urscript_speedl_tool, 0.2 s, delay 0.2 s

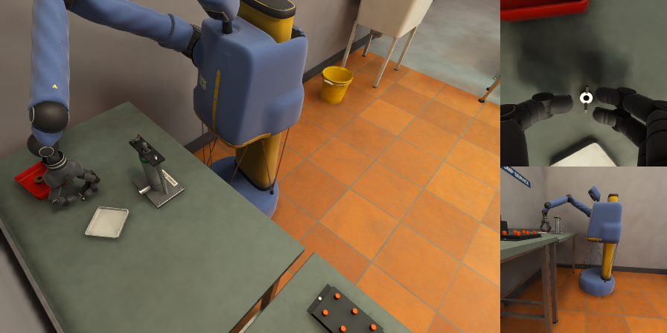R -573 876 598, 0 100 1, 69 0 72, 26, tips 0 -25 158, 15 23 160, -15 23 160. Base. Camera 1697, 3 76 65, 100 -4 0

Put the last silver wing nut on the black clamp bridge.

speedl(in_tool([0.001, 0.000, 0.026, 0.00, 0.00, 0.00]), a=5)
rq_move(211)
set_thumb([0.000, 0.000, 0.000])
set_index([0.000, 0.000, 0.000])
set_middle([0.000, 0.000, 0.000])
set_base([0.000, 0.000, 0.00])
